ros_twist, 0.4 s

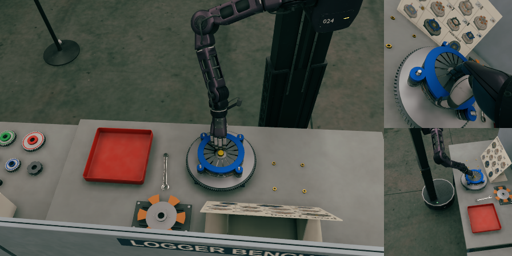R 272 -429 945, -5 8 -100, 96 -25 -7, 54, tips 14 7 105, 16 77 105, 4 71 105, -10 79 102, -23 75 91. Base. Camera 1069 -588 2170, -58 3 -81, 15 99 -7

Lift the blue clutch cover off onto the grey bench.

twist: {linear: {x: 0.000, y: 0.002, z: 0.021}, angular: {x: 0.00, y: 0.00, z: 0.00}}
gripper: {position: 0.039}
thumb: {thumb_x: -0.004, thumb_y: 0.001, thumb_z: 0.000}
index: {index_x: 0.000, index_y: 0.000, index_z: 0.000}
middle: {middle_x: 0.000, middle_y: 0.000, middle_z: 0.000}
ring: {ring_x: 0.000, ring_y: 0.000, ring_z: 0.000}
little: {little_x: 0.000, little_y: 0.000, little_z: 0.000}
cmd_vel: {linear: {x: 0.000, y: 0.000}, angular: {z: 0.000}}
